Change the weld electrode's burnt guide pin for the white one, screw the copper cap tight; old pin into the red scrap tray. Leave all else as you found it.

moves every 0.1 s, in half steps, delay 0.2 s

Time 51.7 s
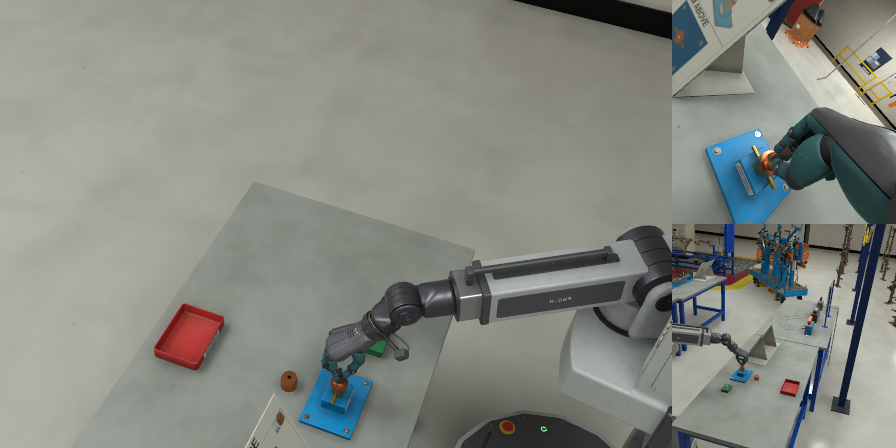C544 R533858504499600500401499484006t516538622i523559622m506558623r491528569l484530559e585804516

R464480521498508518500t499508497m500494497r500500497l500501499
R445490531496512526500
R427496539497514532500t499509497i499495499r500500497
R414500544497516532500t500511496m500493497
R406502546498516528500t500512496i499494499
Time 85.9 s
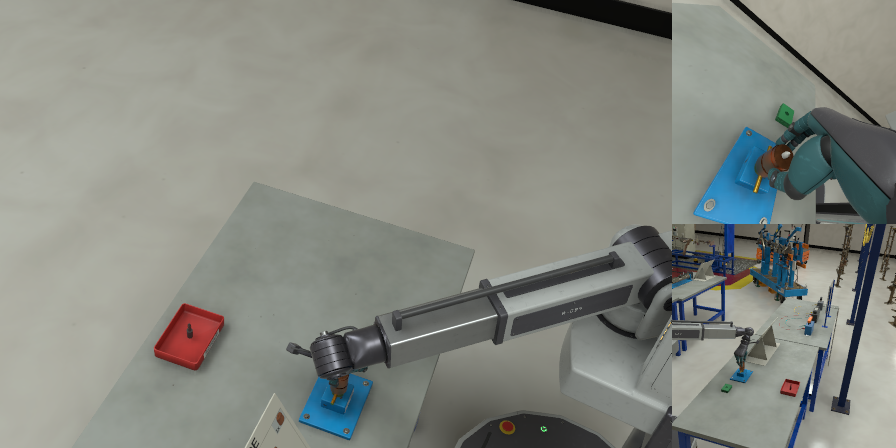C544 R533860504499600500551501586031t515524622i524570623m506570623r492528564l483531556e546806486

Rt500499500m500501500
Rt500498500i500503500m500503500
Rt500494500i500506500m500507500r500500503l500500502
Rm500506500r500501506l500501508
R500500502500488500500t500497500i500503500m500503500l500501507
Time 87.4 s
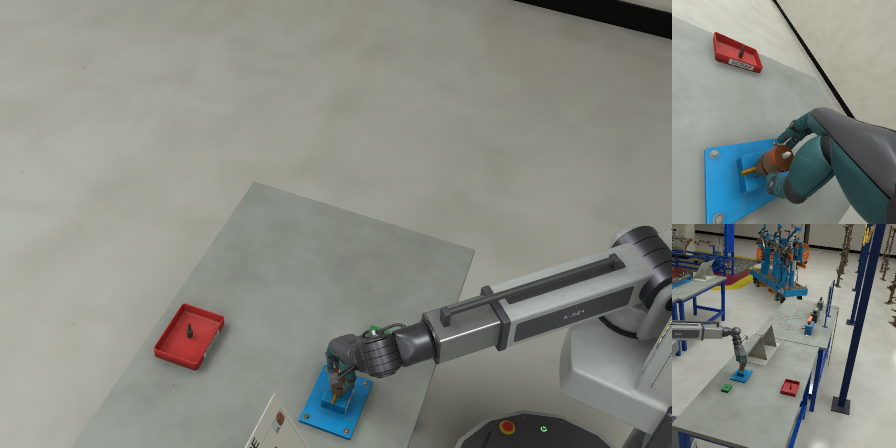C544 R533860504501600500449500586045t515517622i524578623m506578623r491531578l482532570e573806490

R500500504498392502500
R500500504498396502500
R498498504498400502500
R498498504498400502500
R498498504496396500500
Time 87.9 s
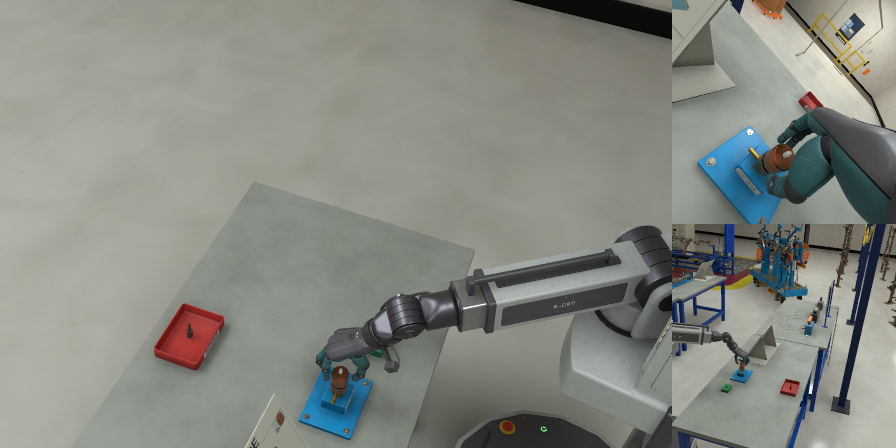C544 R533860503501600501400501501045t515517622i524578623m506578623r491532578l481533570e585805511

R498498504496392498500
R496498504496388498500
R496500502496386498500
R498500502498388498500
R498498504498388498500t500502500i499497500m500497500
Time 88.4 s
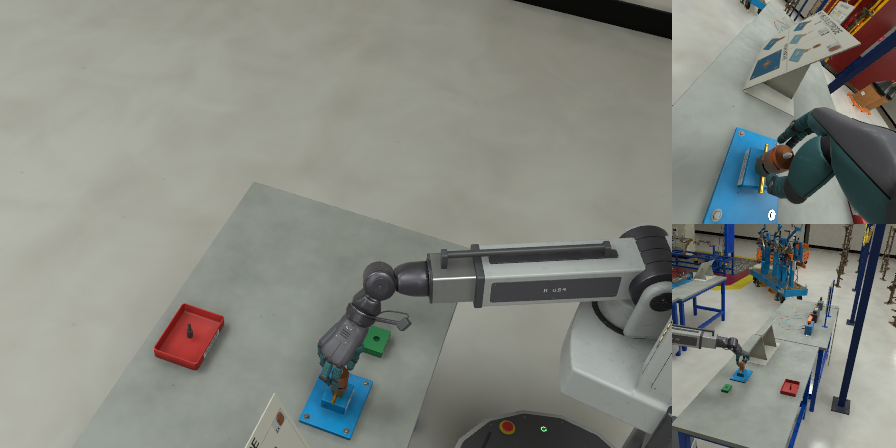C544 R533859504500600501443501418045t515517622i524578623m506578623r491532578l481533570e571805529

R498498504498388498500t500505500i499495500m500494500
R498500502498390496500t500509500i500494500
R498500502500394496500t500504500i500494500m500494500
R498498502500404498500t500499500i500495500m500495500
R498498502500426498500t501511497i499494499m500493498r500499499l501500499
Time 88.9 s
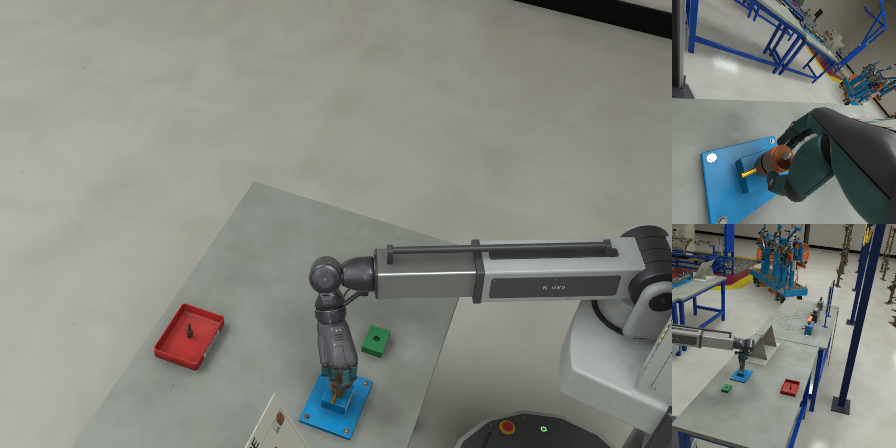C544 R533860504499600500542501409036t515522622i523573623m506573623r491532578l481533570e543806528

R500498502502458496500t503530488i498485496m499485494r500499496l502499497
R500498504502498498500t505542480i498478494m499480491l502499496
R500498504500536498500t504536484i498481495m499483493r500499496l502499496
R500498502500570500500t504529488i498485496m500487494r500499496l502499496
R500498502500594500500r500499496l501499496
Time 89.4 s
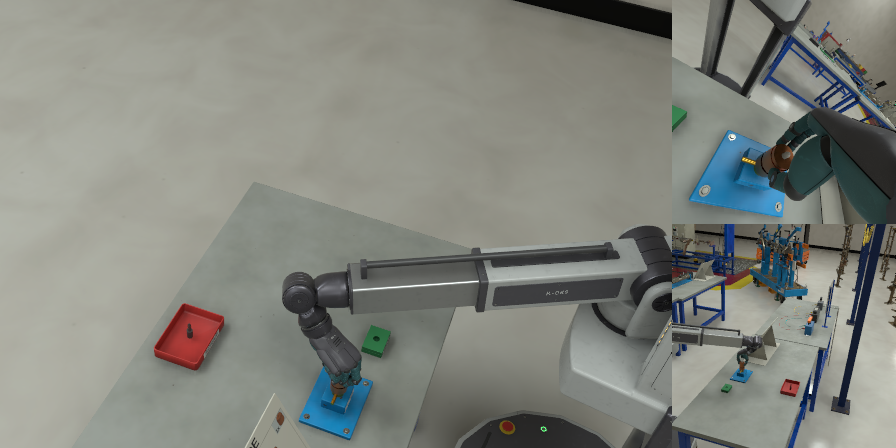C544 R533860504500600500582500442029t515525621i524570623m506569623r492531575l482532567e533806519

R502498502500606500500t504527490m500487495r500499496l501499496
R502498502498612500500t504524491i499487497m500488496r500499496l501499496
R502498502498614502500t504523492m500488496r500499496
R500498502498614502500i499488497m500489496r500499496l500500498
R502498502498614502500t504522492r500499496
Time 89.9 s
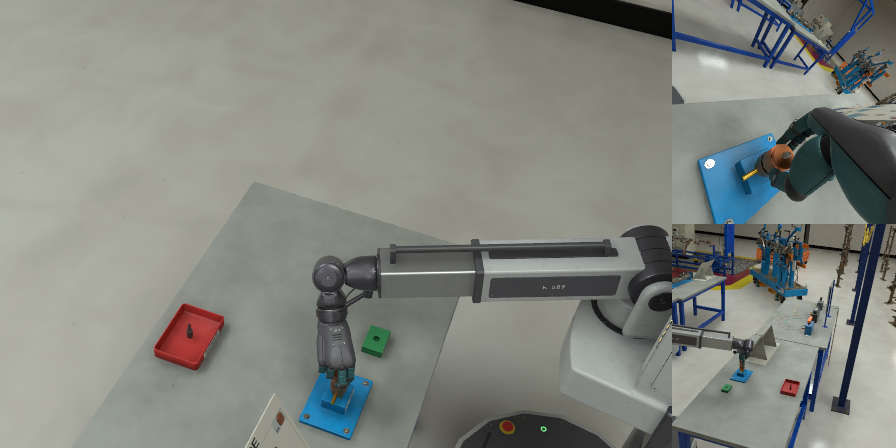C544 R533860504501600501512501401030t514525621i524570623m506569622r492529570l484530561e551806531

R502498502498612502500m499489496r500500496l500501499
R502498502500612502500t505525491i498487497m499488495l500501499
R500496500500612502500t506527490i497485497m499486495r500500497
R500496500498606502500t506529488i497483496m499484494r500500497
R500496500498600502500t506532487i498480496m499482494l501500500
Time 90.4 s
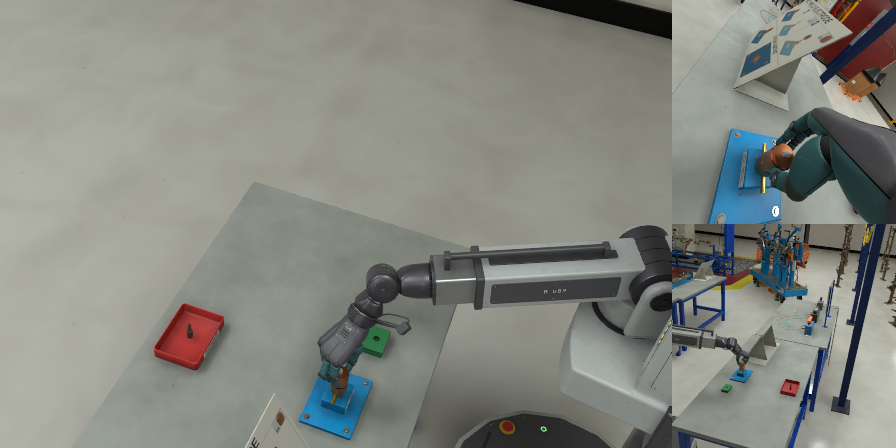C544 R533860504501600501420501440030t514525621i524570622m506570622r492528566l483530557e577806525

R500496500500600502500m500483494
R500498500502602502500t505530489i498481496m500484495
R500498500502606502500t504527490i497484496m500486495
R498498500502610500500t504521493i498487497m500489496
R498498500500612500500t503515496i498490498m500492497
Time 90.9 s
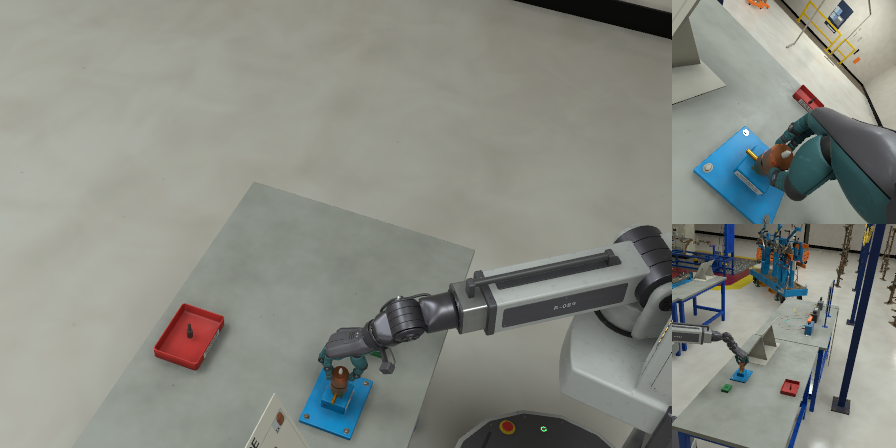C544 R533860504501600499405501530029t515525621i525570623m506569623r492528564l483531556e584806506

R498498500500612500500t503512497i499492498m500494498
R498498500502612500500t503511498i499493499
R498498500502614498500t503512497
R498498500500610498500t503518495i499490498m499491497r499501499
R498498502500604498500t503519494i498489498l500500501
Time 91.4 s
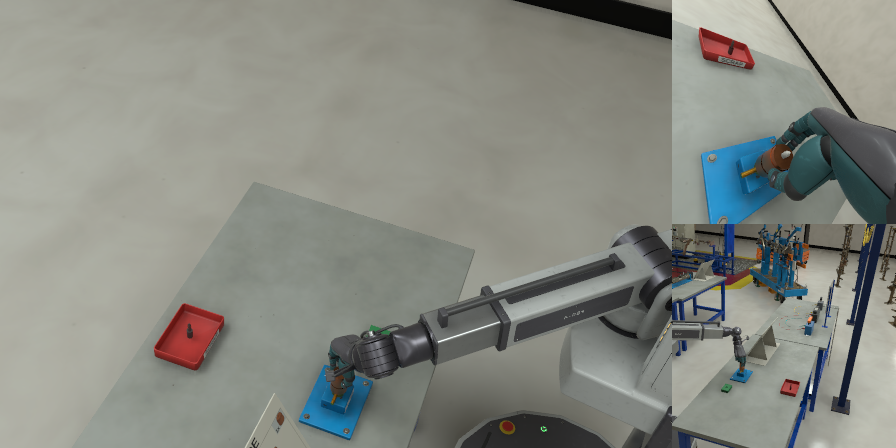C544 R533860504499600499477501597031t515524622i524570623m506569623r492528564l483531556e567806487

R498498502500586498500t501508498i499495499m500496499r500500499
R498498502500562498500t500499500i500501500m501500500r500499500l501500500
R498498502500522498500m501501500l501500500
R498498502500482498500t500499500i500501500m500501500
R500498502500446500500t501499500i500501500m500501500
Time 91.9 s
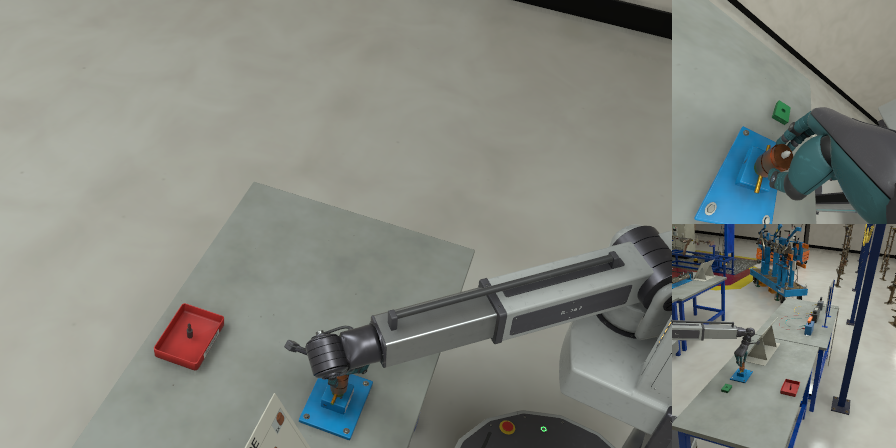C544 R533860504500600500557500582032t514524622i524571623m506570623r492528564l483531557e545806487

R500500502500418500500t500498500i500502500m500502500
R500500502500400500500t500495500i500506500m500506500r500501502l500500502
R500500502500392502500t500495500m500506499r500500504l500500505
R500498502500388502500t500497500r499502507l499501510
R500498502500388502500i500501500m500501500r499501506l499501507
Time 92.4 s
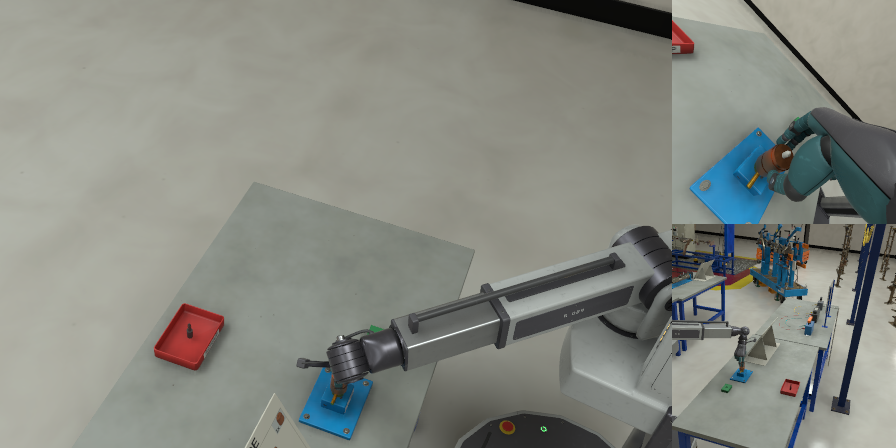C544 R533860504501600500506500600039t515521622i524574623m506574623r492528565l483531557e558806485

R500500502500388502500l500501504
R500500504498388502500r500501503l500501502
R500500504498392502500r500501503l500501502
R500498504498396502500r500501503l500501502
R500498502498398502500r500501503l500501505
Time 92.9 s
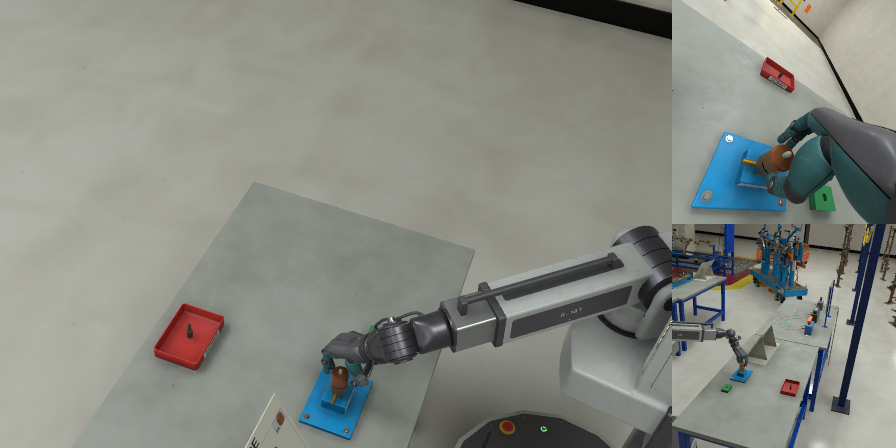C544 R533860503501600500417501556045t515517622i524578623m506578623r491530573l482531565e581806499

R500498504496402502500
R498500504496402500500
R496500504498396500500
R498500504498390500500
R498498502496388498500
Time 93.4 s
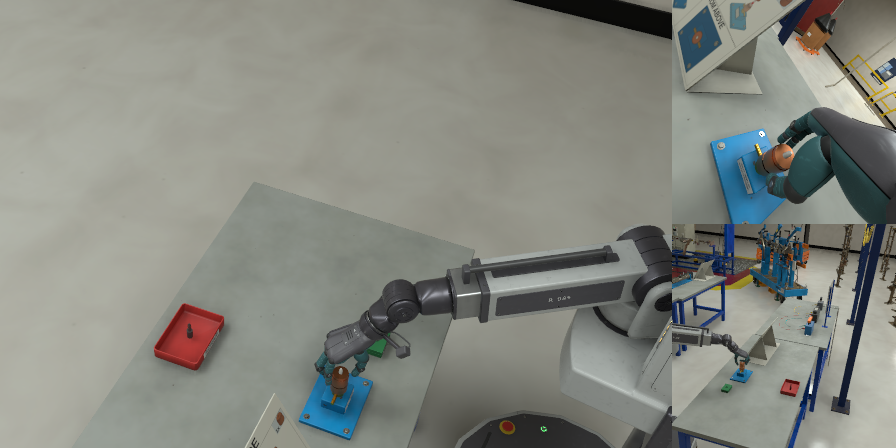C544 R533860504501600501406501465045t515517622i524578623m506578623r492531578l482533570e582805519

R498498502496388498500
R496498504496388498500
R498498504498388498500t500502500i500496500m500497500
R498500502498388496500t500505500i500493500m500494500
R498500502500390496500
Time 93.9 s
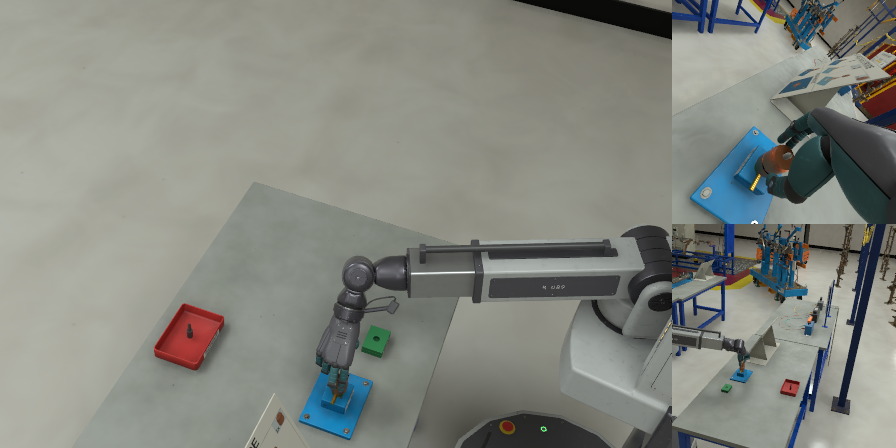C544 R533860504499600501482501402045t515517622i524578623m506578623r492531578l482533570e560806531

R498498502500394496500t500504500i500493500m500494500
R498498502500404496500t500503500m500495500
R498498502500428498500t500504500m500499500
R500498502500452498500t501511497i499492498m500493497r500500499l501500500
R500498502502476498500t503528490i498483496m499485494r500499496l501499497
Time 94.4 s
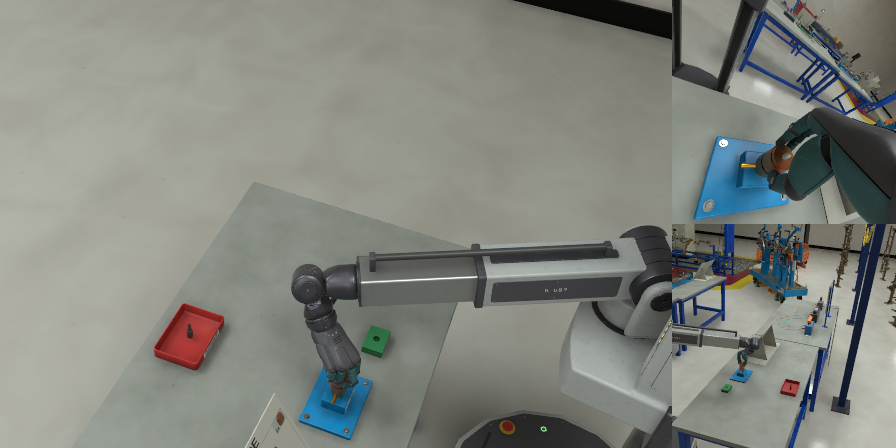C544 R533860504499600500572500431033t515522622i524570623m506571623r492531578l482533570e536806522

Rt504536484i497478494m499481492l502499496
Rt503532487i497481495m499484494r500499496
Rt503531488i497480495r500499496l502500496
R500498502500506500500t503526490i497483496m500487495r500499496l501499496
R500498502500522500500t502522493i498485497m500489497r500499496l501499496
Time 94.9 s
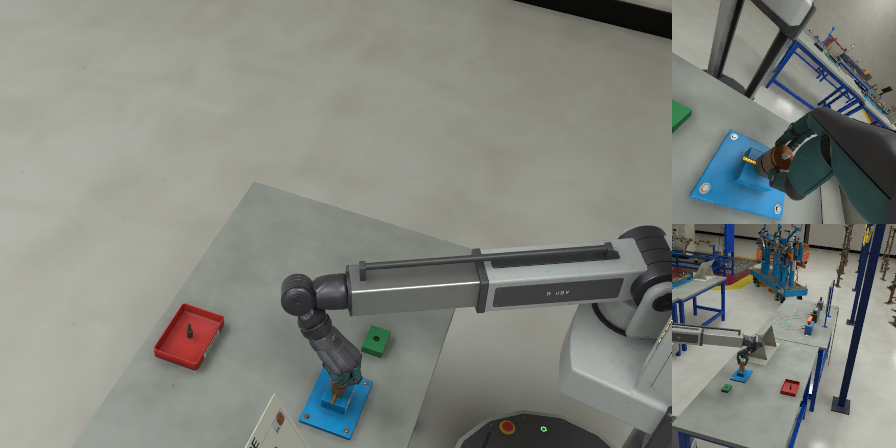C544 R533860504500600500585500448029t515524622i524569623m506568622r492530575l483532566e532807517

R500500502498544500500t502518495i498488498m500491498r500499496l501499496
R500500502498570500500t501514496i498490498m500493498r500499496l501500496
R500500502500592500500t501510497i498492498m500495498r500499496
R498500502500606500500t501507498i499493499m500497499r500499496l500500498
R498500504498610502500t502508498i499494499r500500497
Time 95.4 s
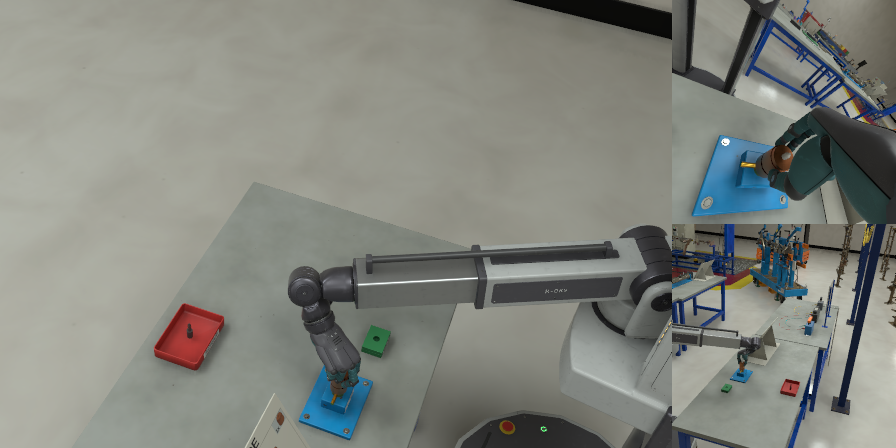C544 R533860504500600500565500424030t514523622i524569623m506569623r492529569l484530560e537807524

R500500504498612502500t502514497i499491499m500494499l500500501
R500500504500612502500t502521494i498487497m500490497l500501501
R500500504500612502500r500501498l500501500
R500500504500612502500t503517495i498488497m500491497
R502500504500612502500t503516496i498489498m500492497r500500497
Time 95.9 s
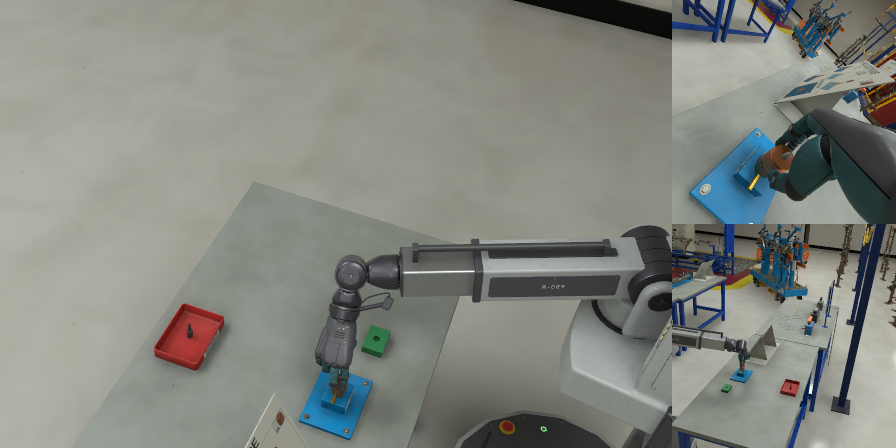C544 R533860504501600500470500405031t514523622i524569623m506569623r492528566l483531558e562806531

R502500502502610502500l501500500
R502498502502602502500t503517495i498488498m499491497
R500498502502598502500
R500500502502598502500t503515496
R500500502502600502500t503514497i498489498m500492498
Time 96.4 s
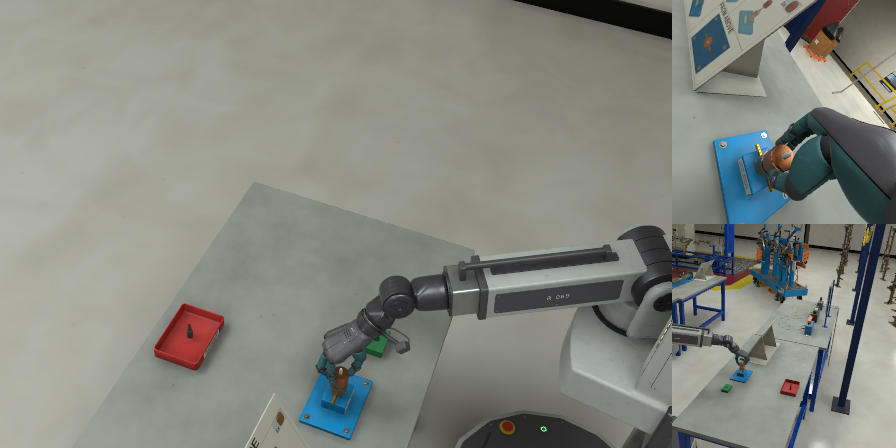C544 R533860504501600499403501476031t514524622i524569623m506570623r492528564l483531557e583806518

R500500502502604500500t503513497m500493498
R500498500502610500500
R500498500504612500500t502512497i499490498m500494498
R500500502504612498500t502511497i499491498
R500500500502612498500
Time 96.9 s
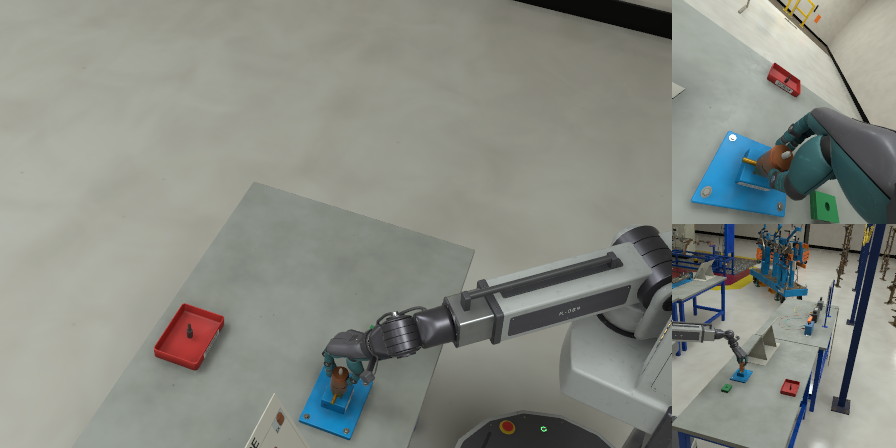C544 R533860504500600498424501565031t514523622i524569624m506569623r492528564l483531557e580806497

R500498500502612498500t503512497i498490498
R500498500500608496500t503516496i498488498m500492498
R498500502500604496500t503517495m500491497
R498498502502584496500t501507498i499494499m500496499r500500499
R498498500502560498500t500499500i500501500m500501500r500500501
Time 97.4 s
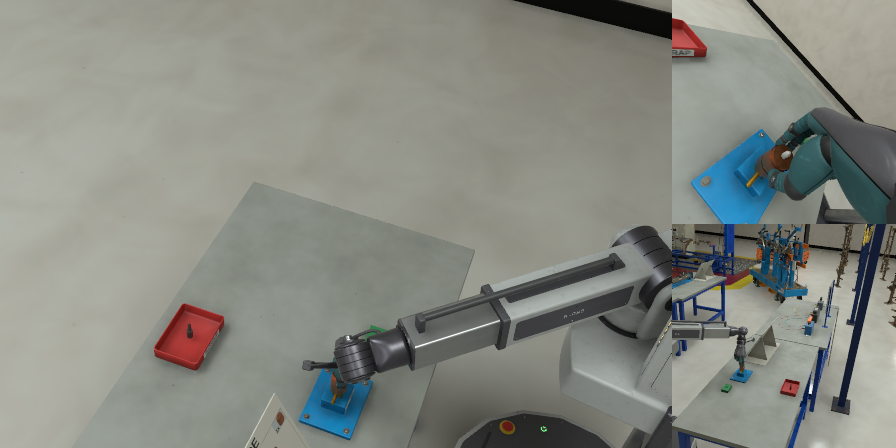C544 R533860504499600499518501598031t515524622i524569623m506569623r492528564l483531557e556806485

R498498502500522498500r499500500
R500498502498482498500t500499500i500501500m500501500r500500499
R500500502500446498500t500499500m500501500r500500499
R500500502500418500500t500498500i500502500m500502500
R500500502500400500500t500495500i500506500m500506500r500500502l500500502
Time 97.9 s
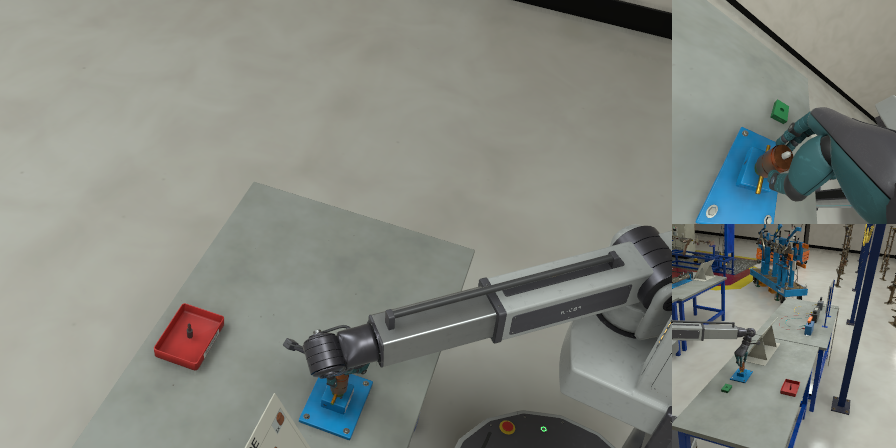C544 R533860504500600500552500585034t514522622i524571624m506571623r492528565l483531557e545806486

R500498502500390500500t501495500i500507499m500506499r499501506
R500498502500388502500t501497500i500504499l499500508
R500500502500388502500m500501500l500499508
R502500502500388502500r499502507l499501508
R502500502500388502500r500502506l500501506
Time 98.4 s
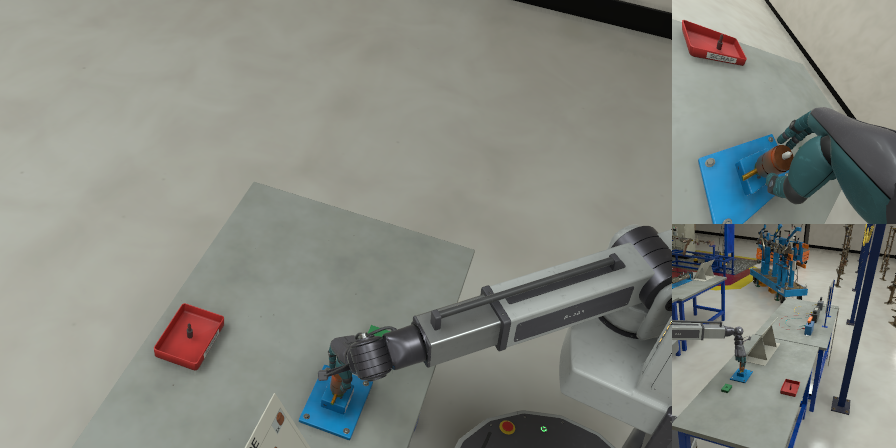C544 R533860504501600499466501594045t515517622i524578623m506578623r492529570l483531560e569806488

R500498502498390502500r500501503l500502505
R500498504498396502500r500501502
R501500506498400502500l500501502
R498500504498402502500
R498500504498400502500
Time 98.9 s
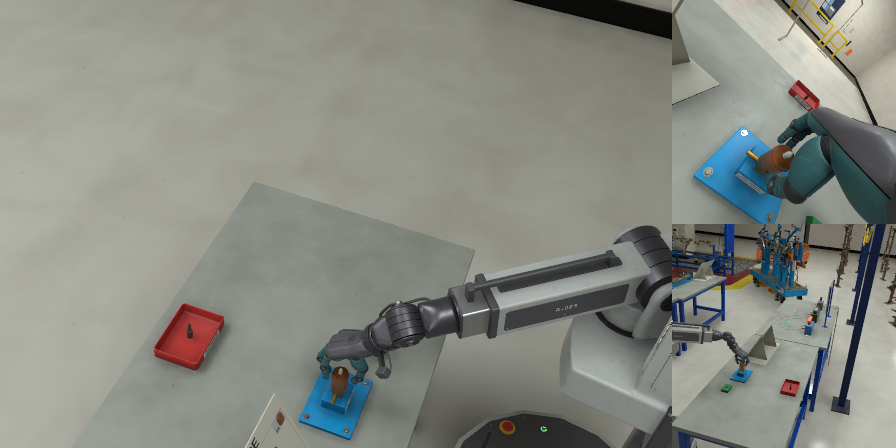C544 R533860503501600500402501520046t515517622i524578623m506578623r492531577l482532569e585806507

R498500504498396500500
R498500504498390498500
R496498502496388498500
R498498502496386498500
R498498504498386498500
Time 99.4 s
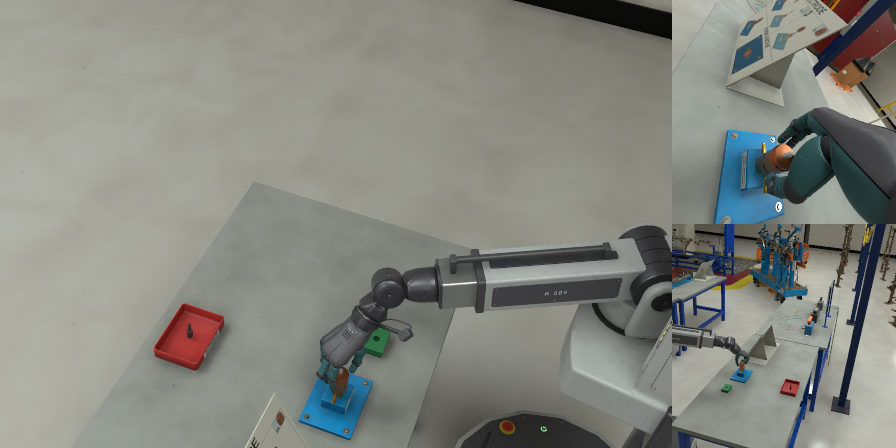C544 R533860504500600502427502431046t515517622i524578623m506578623r491532578l482532570e575806526

R498500504498388498500t500502500i499498500m500497499
R498500502498388498500t500506500i499495500m500494499
R498500502500388496500t500509500m500495500
R498500502500394496500t500504500i500496500m500496500
R498498502500404496500t500499500i500497500m500496500
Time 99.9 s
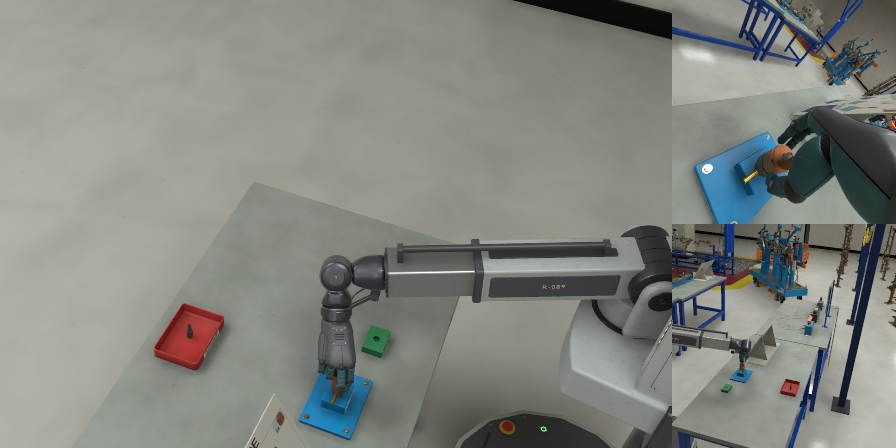C544 R533860504498600500523501403041t515519622i524576623m506575622r491532578l482532570e549806530

R500498502500426498500m500496500
R500498502500456498500t500498500i500498500m500501500
R500498502502498498500i500497500
R498500502502536498500m500502500
R498500502500570500500t501514497i500496499m500492498r500499499l501500500
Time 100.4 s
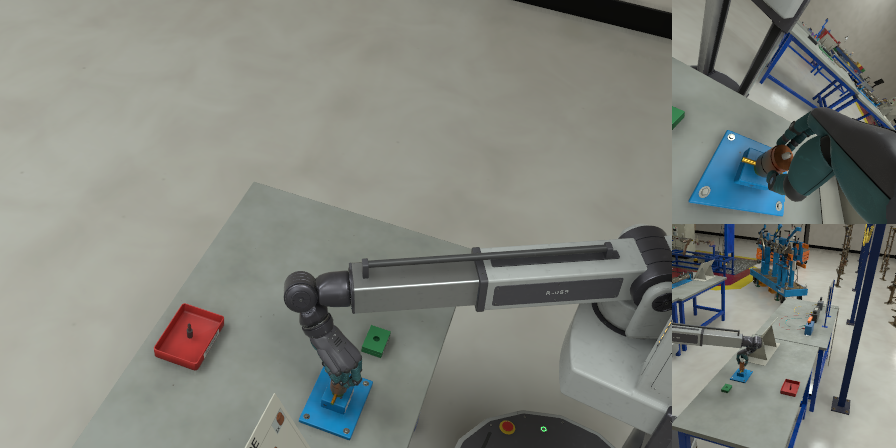C544 R533860504499600499583500444035t515521622i523571623m506570623r491532578l482532570e533807519

R500500504500594500500t503532488i498487497m499482494r500499496l501499497
R500500504498606500500t506545477i497477493m499475489l501499496
R500498502498610500500t507544477i497477493m499476489r500499496l502499496
R500498502498612502500i497476493m499475489r500499496l502500496
R500498502500612502500t506540479i497478493m499477490r500499496l502500496
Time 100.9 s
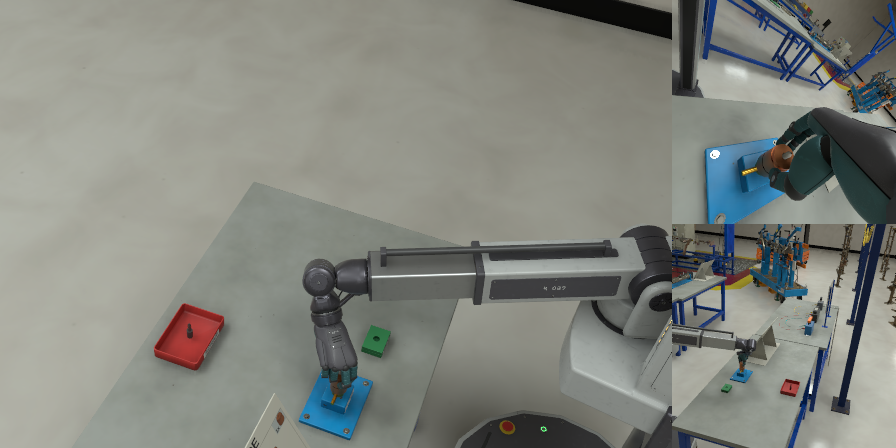C544 R533860504501600501531500405029t515525621i524569622m506569622r492531576l482531567e545807529

R500498502500612502500t504536483i497482495m502481492r500499496l501499496
R500498500500612502500t502529488i498485497m504486495r500499496l500499496
R502498502500612502500t501524491i498488497m502489496r500499496l500499496
R502500500500610502500t501519494i498491498m501491497r500499496
R502500500500604504500t501513497i498493499m501493498r500499496l500501498
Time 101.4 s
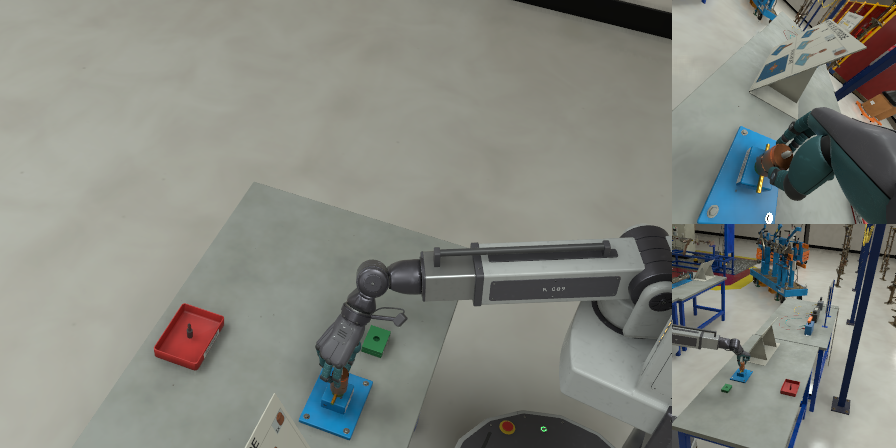C544 R533860504502600500434501425028t516525621i524569623m505568622r492529571l484530561e572806528

R500498500500598504500t501510497i499495499m501494498r500500496
R500498500500598502500t502512497i498493499m501493498r500500496l500501499
R500500500502602500500t503516495i498491498m500491497
R500500500502606500500t504521493i498488497m500487495
R498498500502610500500t505525491i498485497m500485495
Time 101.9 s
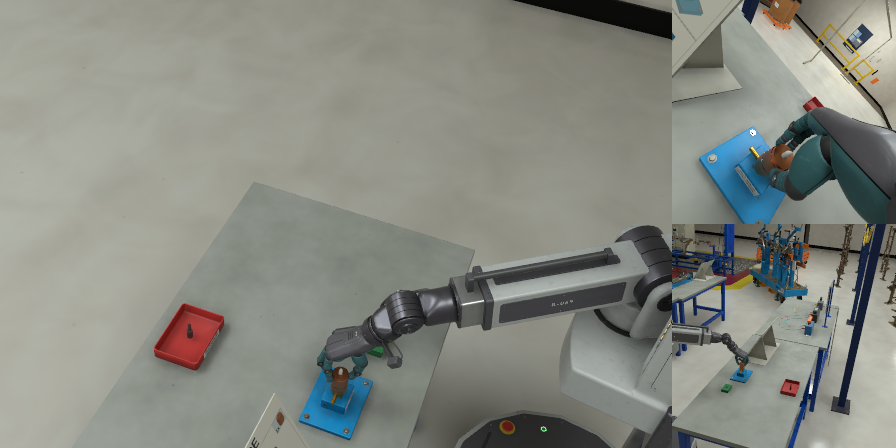C544 R533860504501600499401501512030t513525621i524570623m506570623r492529565l483531557e585806510

R498498500502610500500t505528489i497484496m500484494
R498498500502612500500t505530488i497483496m500483494
R498498500502612498500t505529489i497485496m500485494
R498498502502612498500t505527490
R498500502500610498500t505525491i498487497m500487495r500500498
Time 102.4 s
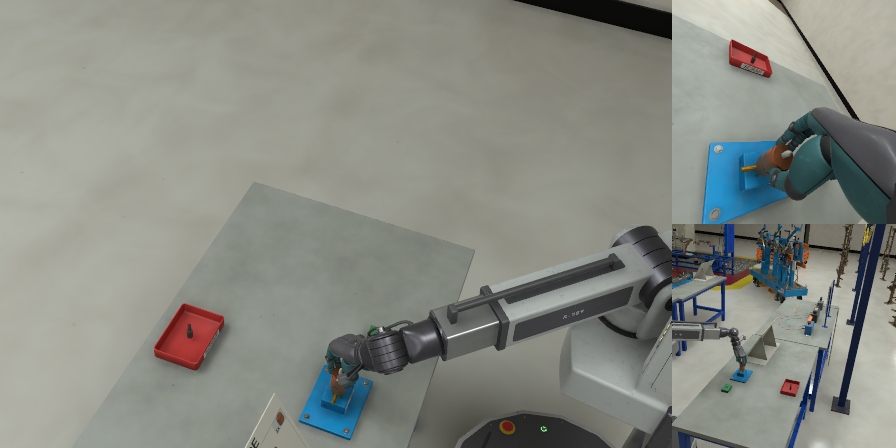C544 R533860504499600499457501590029t514525621i524569623m506569623r492528565l483531556e572806490

R498500502500604498500t504521493i498489498m500489496
R498498502500584496500t501510497i499495499m500495498r500500499
R498498502500562496500t499500500i499500500m500501500r500500501
R498498502500536498500
Rt500499500i500501500
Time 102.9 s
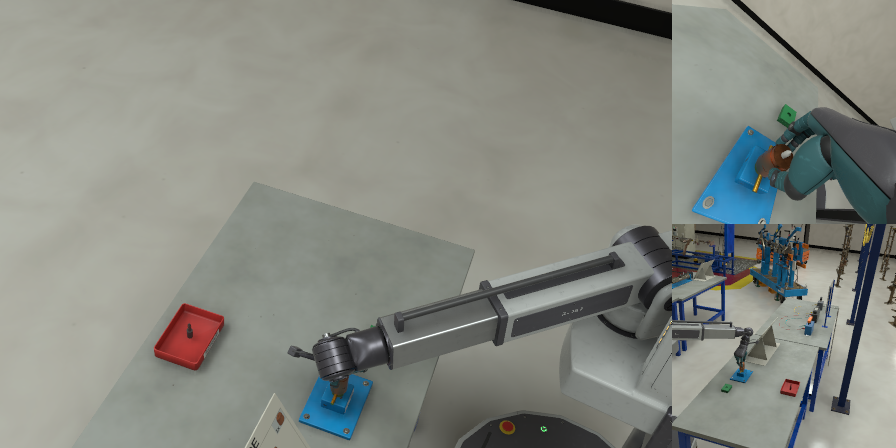C544 R533860504499600500548501588030t515525622i524570623m506569623r492528564l483531556e547807486

Rm500501500
Rt501498500i500501500
Rt501494500i500505500m500506500r500500502l500500502
Rt501494500i499508500m500506500r500500503
R500500502500492500500t501496500i499506500r499502506l500500508
R500500502500474500500i500502500m501502500r499502506l500501510
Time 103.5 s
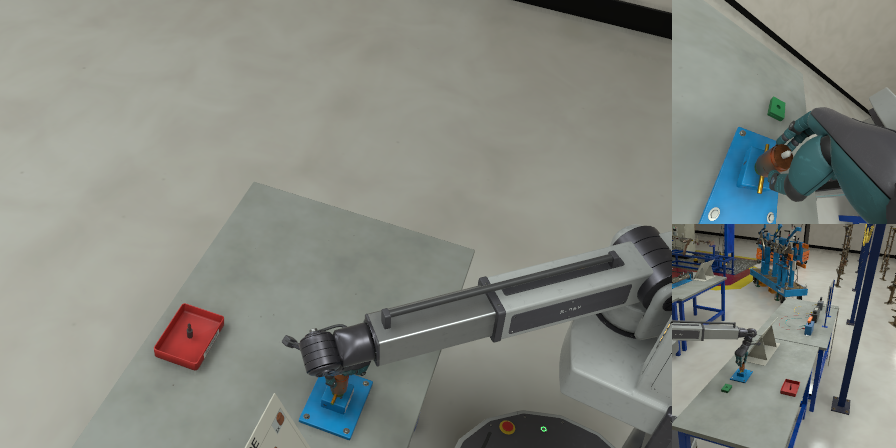C544 R533860504500600500561500579037t514521622i524573623m506573623r492528566l483531557e543807487

R500500502500448500500i500499500r500501503
R500500504500424500500r500501503l499501504
R500500504500406500500r500501503l500501502
R500498502500396502500t500501500l500501502
R500498502500392502500r500501503l500501502
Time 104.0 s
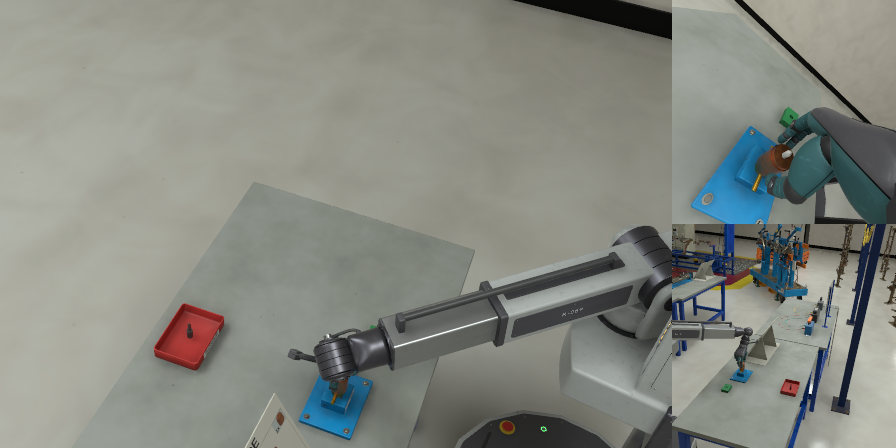C544 R533860504500600500530500595046t515517622i524578623m507578623r492530574l482532566e551807485

R500500502500390502500
R500500502500390502500l500500503
R502500504500390502500
R502500504498390502500
R500500504498392502500
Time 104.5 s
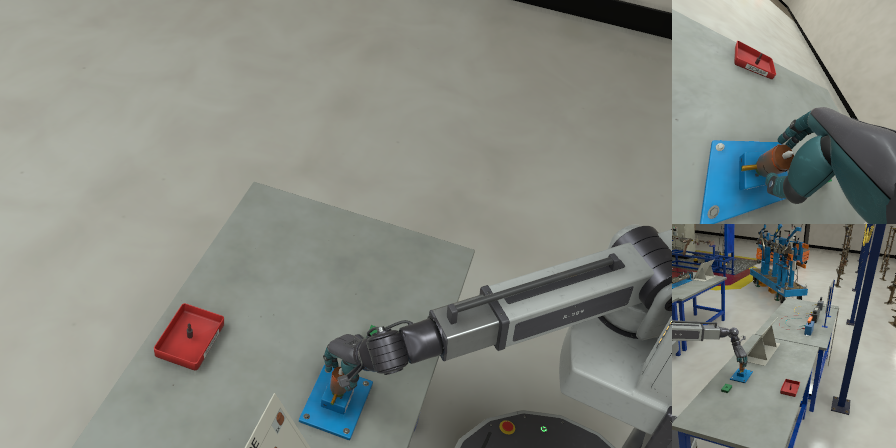C544 R533860504501600500436501577045t515518622i524578623m507578623r492532578l482533569e576806493

R498498504498394502500
R498498504498398502500
R498498504496400500500
R498500504496398500500
R498500504496396500500
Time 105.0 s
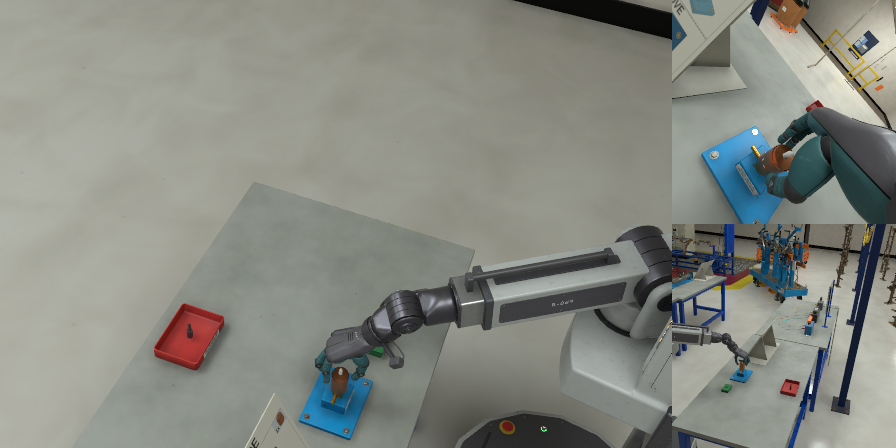C544 R533860503501600501401501488045t515518622i524578623m507578623r492532578l482532571e584806514

R498498504498394500500
R498498504498392500500t500502500i500498500m500497500
R496498502496390498500t500505500i500494500m500494500
R496500502498392496500t500508500i500491500m500491500
R498500504498396496500t500510500i500489500m500489500
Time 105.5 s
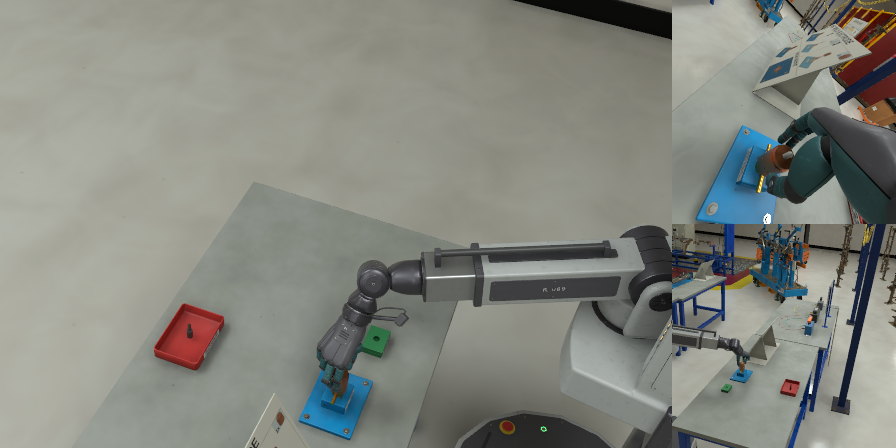C544 R533860504499600502454501411044t515518622i524578623m507577623r492532578l482532571e568806530

R500498504498406496500t500506500i500495500m500494500
R498498502500428498500t500503499i500499500m500497499
R498500502500452498500t502522492i498490497m499488494r500499497l501500498
R500500502500476498500t503538482i497480494m499479490r500499496l501499496
Rt505546475i497475492m499474488r500499496l502499496
